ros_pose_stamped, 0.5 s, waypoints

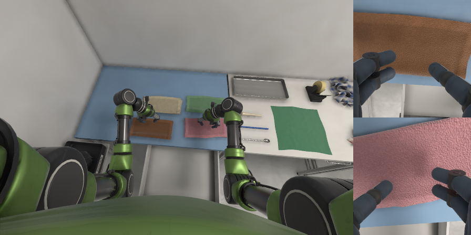R 488 -138 860, 2 0 -100, 1 -100 0, 48, tips 0 -33 145, 12 32 147, -12 32 146. L 458 197 911, 5 0 -100, 0 -100 0, 40, tips 0 29 145, 12 -28 147, -12 -28 146. Base. Head 6 63. Camera 96 6 1692, 45 5 -89, 10 -99 0
right_pose: {position: {x: 0.4884, y: -0.1379, z: 0.8601}, orientation: {x: 1.000, y: 0.003, z: 0.012, w: 0.000}}
right_gripper: {position: 0.0476}
right_thumb: {thumb_x: 0.0000, thumb_y: -0.0328, thumb_z: 0.1452}
right_index: {index_x: 0.0115, index_y: 0.0318, index_z: 0.1467}
right_middle: {middle_x: -0.0115, middle_y: 0.0319, middle_z: 0.1464}
left_pose: {position: {x: 0.4584, y: 0.1968, z: 0.9113}, orientation: {x: -1.000, y: 0.002, z: -0.026, w: 0.001}}
left_gripper: {position: 0.0399}
left_thumb: {thumb_x: 0.0000, thumb_y: 0.0290, thumb_z: 0.1452}
left_index: {index_x: 0.0115, index_y: -0.0279, index_z: 0.1468}
left_middle: {middle_x: -0.0115, middle_y: -0.0280, middle_z: 0.1464}
base: {forward: 0.0000, left: 0.0000, turn_left: 0.000}
head: {pan: 0.101, tilt: 1.100}

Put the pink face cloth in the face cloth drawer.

right_pose: {position: {x: 0.4866, y: -0.1393, z: 0.8200}, orientation: {x: 1.000, y: -0.002, z: 0.001, w: 0.001}}
right_gripper: {position: 0.0479}
right_thumb: {thumb_x: 0.0000, thumb_y: -0.0330, thumb_z: 0.1452}
right_index: {index_x: 0.0115, index_y: 0.0316, index_z: 0.1467}
right_middle: {middle_x: -0.0115, middle_y: 0.0325, middle_z: 0.1463}
left_pose: {position: {x: 0.4582, y: 0.1969, z: 0.9113}, orientation: {x: -1.000, y: 0.002, z: -0.026, w: 0.001}}
left_gripper: {position: 0.0406}
left_thumb: {thumb_x: 0.0000, thumb_y: 0.0297, thumb_z: 0.1456}
left_index: {index_x: 0.0115, index_y: -0.0287, index_z: 0.1470}
left_middle: {middle_x: -0.0115, middle_y: -0.0286, middle_z: 0.1466}
base: {forward: -0.0002, left: 0.0000, turn_left: 0.000}
head: {pan: 0.103, tilt: 1.100}
